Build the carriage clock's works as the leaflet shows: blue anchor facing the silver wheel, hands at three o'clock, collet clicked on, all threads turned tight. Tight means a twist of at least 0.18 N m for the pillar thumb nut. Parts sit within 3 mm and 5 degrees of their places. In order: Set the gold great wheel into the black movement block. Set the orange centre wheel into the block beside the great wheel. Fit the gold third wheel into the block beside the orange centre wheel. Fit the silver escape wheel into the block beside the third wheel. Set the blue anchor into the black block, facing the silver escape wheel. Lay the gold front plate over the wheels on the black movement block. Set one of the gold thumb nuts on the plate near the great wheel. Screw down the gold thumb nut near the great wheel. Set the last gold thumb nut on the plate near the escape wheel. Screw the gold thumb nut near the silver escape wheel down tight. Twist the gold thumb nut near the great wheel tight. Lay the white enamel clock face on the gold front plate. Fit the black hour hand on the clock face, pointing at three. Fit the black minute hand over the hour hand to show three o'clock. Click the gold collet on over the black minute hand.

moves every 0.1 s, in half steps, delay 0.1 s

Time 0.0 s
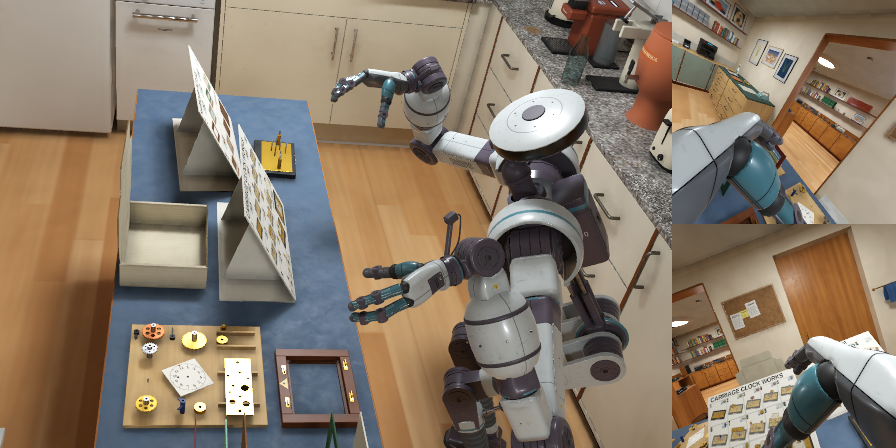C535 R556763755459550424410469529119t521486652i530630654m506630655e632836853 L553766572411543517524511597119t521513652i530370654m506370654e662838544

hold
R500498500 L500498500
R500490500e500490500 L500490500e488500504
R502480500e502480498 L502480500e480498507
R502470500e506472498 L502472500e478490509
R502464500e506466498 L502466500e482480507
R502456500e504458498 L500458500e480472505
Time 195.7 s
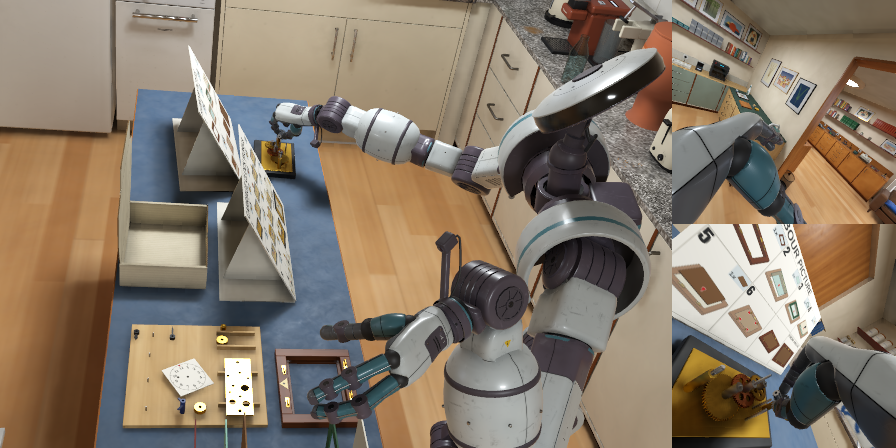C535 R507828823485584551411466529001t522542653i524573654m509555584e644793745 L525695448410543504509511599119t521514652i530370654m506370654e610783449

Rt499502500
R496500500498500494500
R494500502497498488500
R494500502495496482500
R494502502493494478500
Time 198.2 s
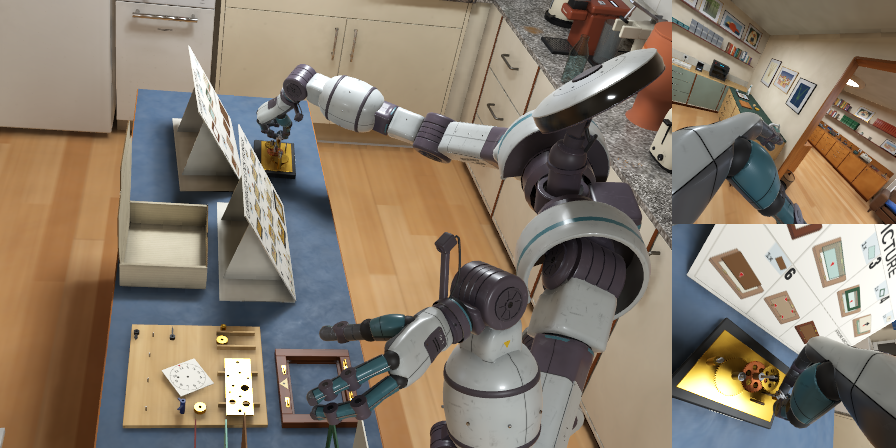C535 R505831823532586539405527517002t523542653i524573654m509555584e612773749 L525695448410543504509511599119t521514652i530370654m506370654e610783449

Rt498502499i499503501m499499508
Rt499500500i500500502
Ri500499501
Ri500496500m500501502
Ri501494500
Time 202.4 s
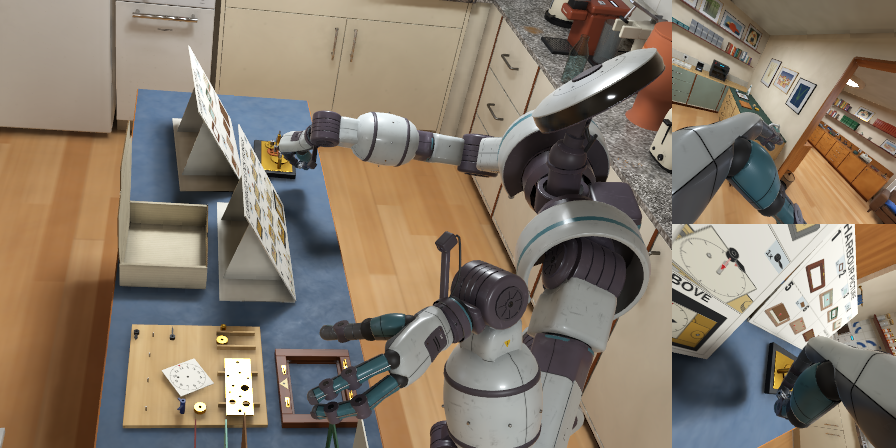C535 R523828777529584545412505546000t522543653i525569655m508556579e645785751 L525695448410543504509511599119t521514652i530370654m506370654e610783449

R504522440505508504500t502510497i502489496
R503522446504508502500i502490497
R501518454504506502500i501489496
R502510473503504501500t502507498i501493497
Rt501504499i500495498m500499501
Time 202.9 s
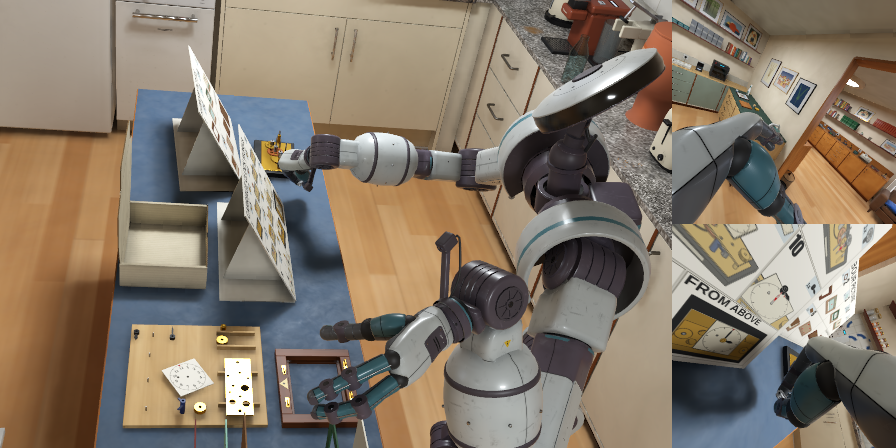C535 R524834763529584546415500552000t522543653i525569655m508556578e644793745 L525695448410543504509511599119t521514652i530370654m506370654e610783449

Rm500499502
Rm500499503
R500502500
R501510502m500500502
R500520504
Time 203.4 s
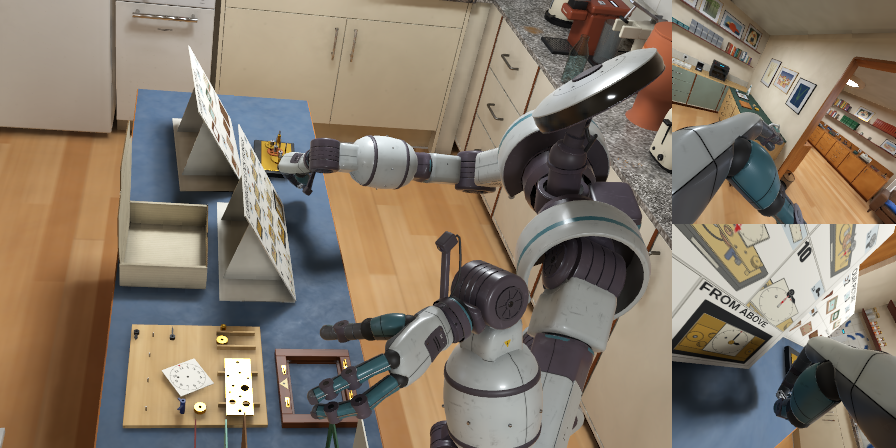C535 R524834762529584547415500553000t522542653i524569655m508555581e644794744 L525695448410543504509511599119t521514652i530370654m506370654e610783449

R503526508
R503526508
R504524507e507500500
R503522505498500501500e506498501
R502512503
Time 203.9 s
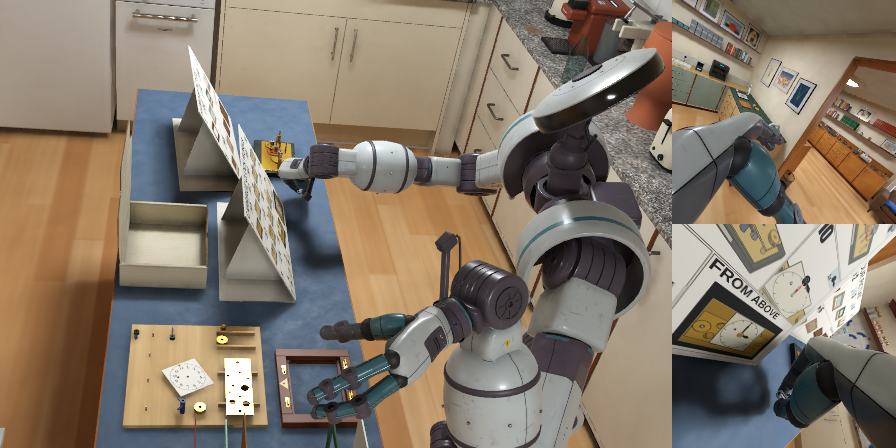C535 R525840763529584546415500553000t522542653i524569655m508555582e645795743 L525695448410543504509511599119t521514652i530370654m506370654e610783449

hold
R500500500
hold
hold
R500504500
R500506500
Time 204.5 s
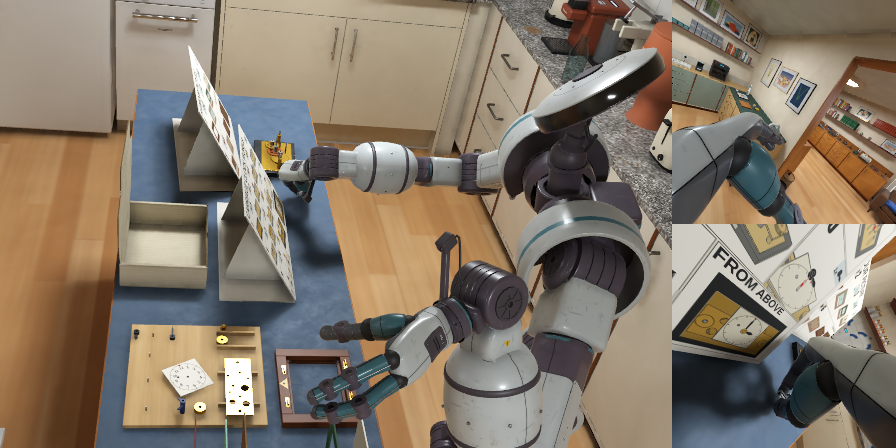C535 R525842764529584546415500553000t522542653i524569655m508555582e645795743 L525695448410543504509511599119t521514652i530370654m506370654e610783449

R500508500
R500506500
R500508500
R500508500
R500508500
